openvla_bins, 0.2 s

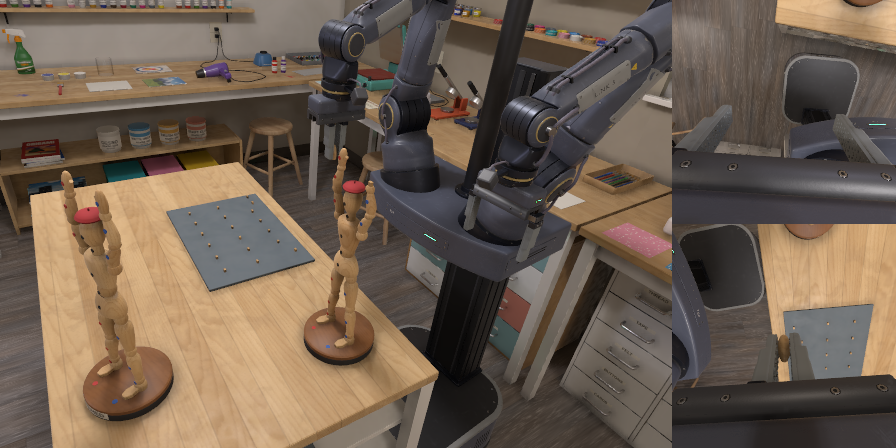R -5 -153 970, -7 85 52, -85 22 -47, 12. L 295 26 847, -7 85 52, -58 -46 67, 110. Base. Camera 707, 7 -85 -52

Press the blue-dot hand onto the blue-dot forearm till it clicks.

145 129 94 128 128 128 0 128 128 128 128 128 128 255 128 128 128
